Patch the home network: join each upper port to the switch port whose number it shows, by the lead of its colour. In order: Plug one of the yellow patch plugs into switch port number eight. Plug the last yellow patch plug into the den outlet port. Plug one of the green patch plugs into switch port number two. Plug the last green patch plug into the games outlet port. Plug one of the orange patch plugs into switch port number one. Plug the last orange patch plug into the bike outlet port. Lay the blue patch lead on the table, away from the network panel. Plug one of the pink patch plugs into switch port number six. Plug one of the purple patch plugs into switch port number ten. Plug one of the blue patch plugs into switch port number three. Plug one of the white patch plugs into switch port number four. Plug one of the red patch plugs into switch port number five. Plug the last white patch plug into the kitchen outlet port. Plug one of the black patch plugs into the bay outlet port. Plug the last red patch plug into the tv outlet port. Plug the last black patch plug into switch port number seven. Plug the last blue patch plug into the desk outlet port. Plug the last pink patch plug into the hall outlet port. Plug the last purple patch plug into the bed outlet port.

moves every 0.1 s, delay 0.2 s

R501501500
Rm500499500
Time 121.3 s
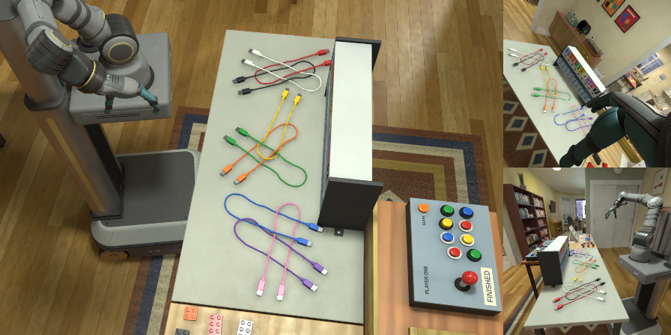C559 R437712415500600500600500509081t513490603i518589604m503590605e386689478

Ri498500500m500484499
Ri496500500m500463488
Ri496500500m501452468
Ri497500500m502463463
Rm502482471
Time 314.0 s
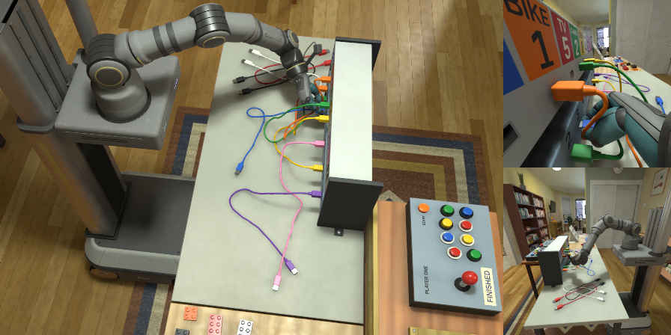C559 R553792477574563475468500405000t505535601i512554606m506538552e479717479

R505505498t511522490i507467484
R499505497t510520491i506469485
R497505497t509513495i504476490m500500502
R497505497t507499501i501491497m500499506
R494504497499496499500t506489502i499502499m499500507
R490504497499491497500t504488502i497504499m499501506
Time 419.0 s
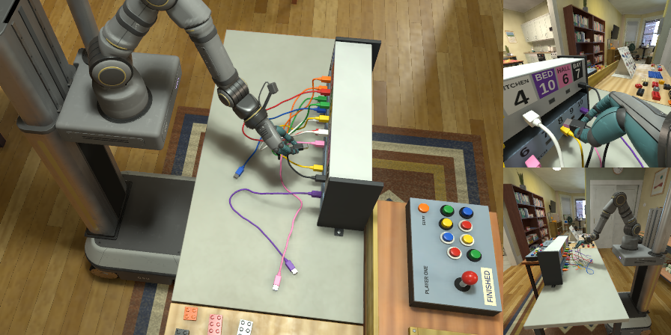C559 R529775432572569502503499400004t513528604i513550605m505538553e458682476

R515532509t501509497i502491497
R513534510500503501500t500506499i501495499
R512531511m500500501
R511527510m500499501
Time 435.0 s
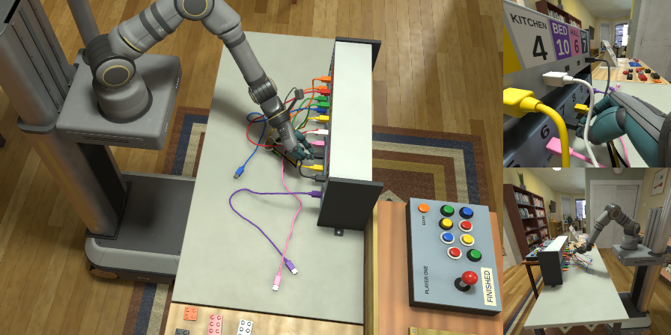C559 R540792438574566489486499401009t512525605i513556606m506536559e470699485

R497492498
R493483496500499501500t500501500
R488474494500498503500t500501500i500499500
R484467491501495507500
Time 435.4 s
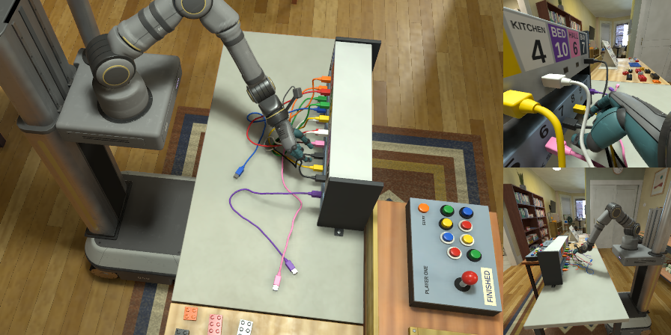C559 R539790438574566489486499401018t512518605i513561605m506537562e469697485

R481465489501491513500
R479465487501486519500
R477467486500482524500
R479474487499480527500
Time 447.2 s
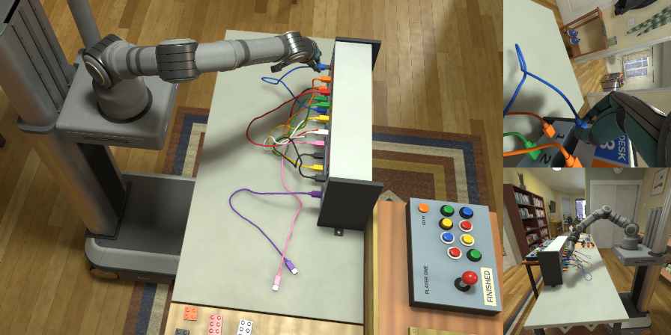C559 R548770497547588494512500599004t512528605i513552606m506537555e466701437

R508501499
R506501499
Ri501494498
Rt499507498i501493498
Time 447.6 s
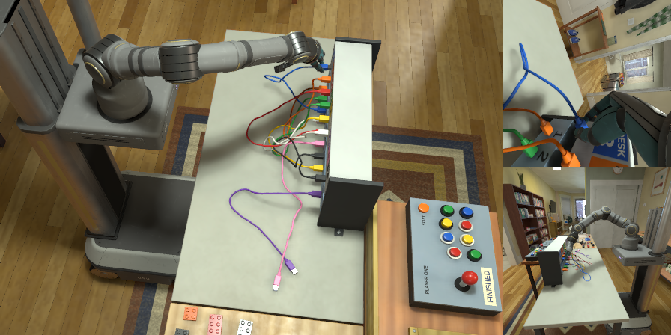C559 R550770497547588494512500599004t513528605i513552605m506537555e467702437

Rt499508497i501492497m500500499
Rt499509497i501491497m500500498
Rt500510497i502490497
Rt500511497i502489497
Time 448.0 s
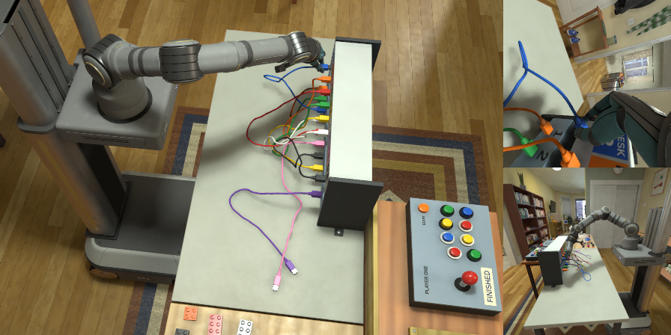C559 R550770497547588494512500599004t513528605i513551605m506537555e467702437

Rm500500499
R504500499
R505499499500500499500t499511496
R505499499500500496500
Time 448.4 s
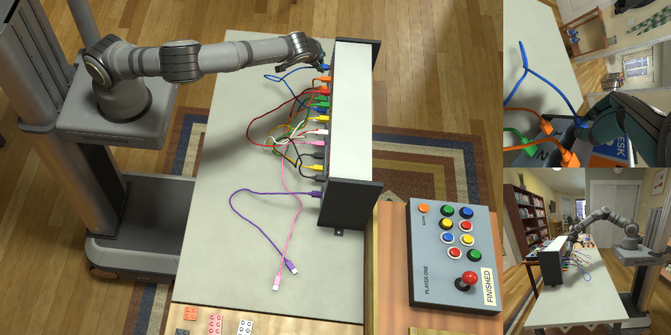C559 R550770497547588494512500599003t513528605i514551605m506537553e467702437

R505500499499500492500
R504501499499500489500
R504502499499500487500
R503502499499500489500
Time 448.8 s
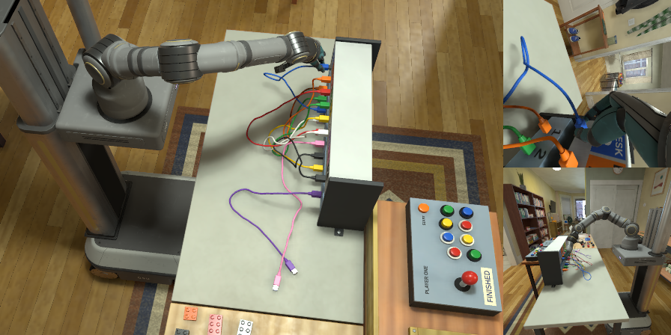C559 R551769497553585493512500599003t513528604i514551605m506537553e466701437

R503501499
hold
hold
hold
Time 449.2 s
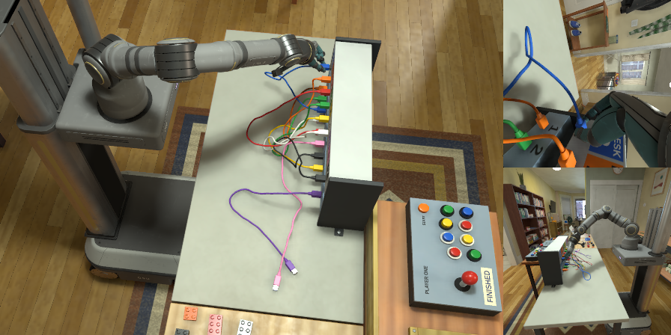C559 R551769497560580493512500599003t513528604i514551605m506537553e465700436

Rt500514495i502486495
R505500499500498500500t501524490i504477489m500500501
R507500499500497500500t503532483i506470482
R509500498500496499500t503532483i506470482m500501500
R510501497500495499500t503533483m500500499
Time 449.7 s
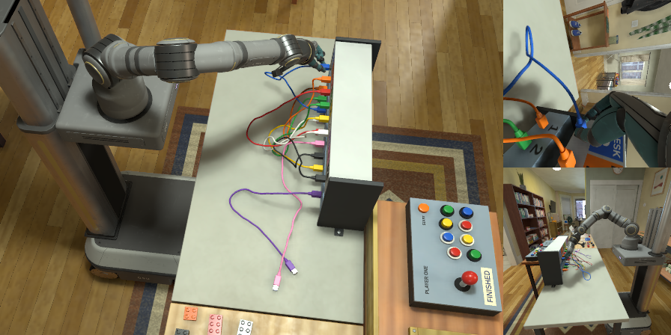C559 R551769497560580494510500599002t513529604i513550605m506537554e465701436

R511500496501495499500i506470483
R512501496501495500500
R513500496500496499500
R513501496500496499500
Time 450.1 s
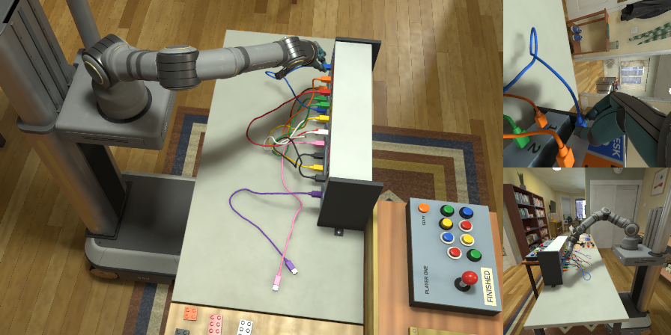C559 R552769497561580497505500600002t515529604i514550605m506538553e466705433

R512500496500496499500
R513501495t499531483i506469481
R515501495500498499500
R516501495500499499500t501531483i506469482
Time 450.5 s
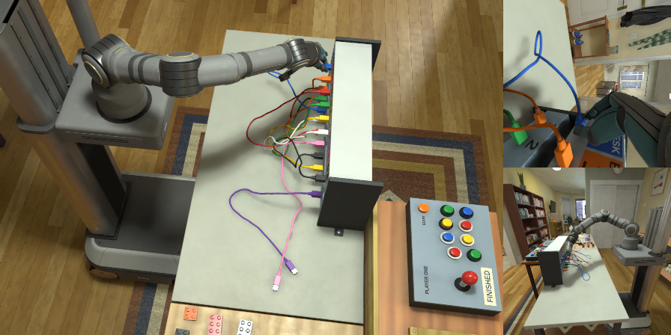C559 R553769497560580500500500600001t517530604i514551605m506537553e467708432

R515501495
hold
hold
hold
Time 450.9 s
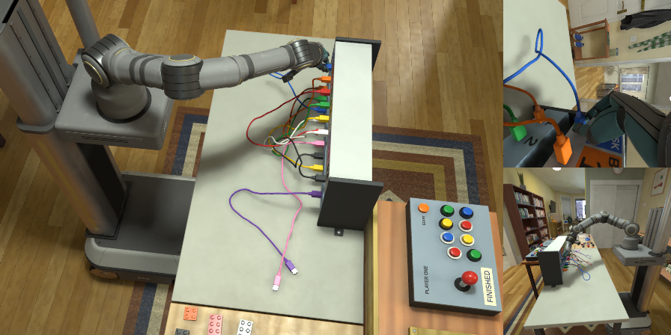C559 R554769496560580501498500600000t521532603i513551605m506537553e468710432

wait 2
R505502497t497517493i503481492
R500502498t499502500i500498500
R499502498t500499500i500501500
R499502498t500498500i500501500
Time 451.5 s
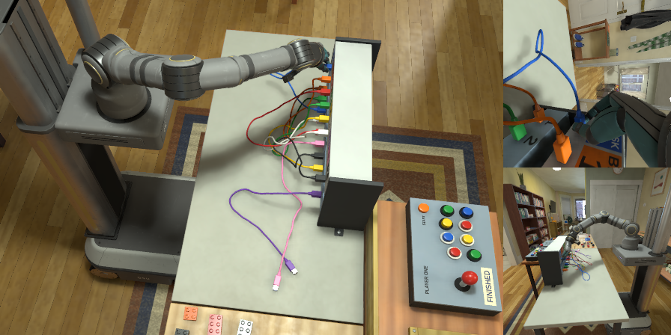C559 R554769496560580501498500600000t521532603i513552605m506537553e467710432

R499501498t500498500i500500499
R500500499t500497500i500501500
R498497499t498491501i501505500m500499503
R496493499t495491501i501506499m500500505
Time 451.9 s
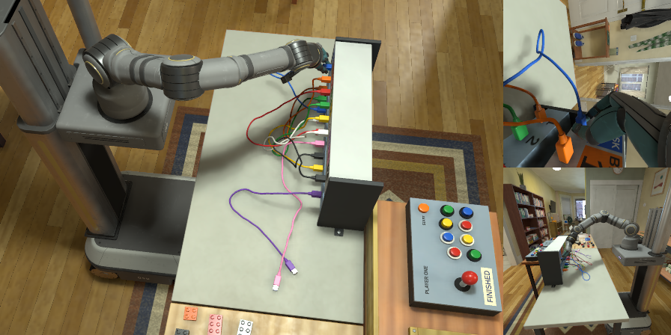C559 R554769496561579500499500600004t521530603i512556606m506537553e466708431

R488486496500501500500t494492501m500500506
R480481491500503500500t495495501i500501500m500500505
R469483479500509500500t496497500i499499500m500500505
R461488466501514500500
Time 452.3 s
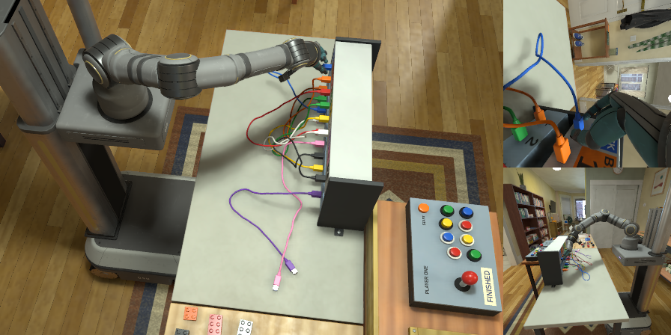C559 R551766495561579500500500600016t516521604i513562605m506537558e463704430

R457496451501520501500
R459501440500524501500i500499500
R468504431500528501500
R478505425500530501500
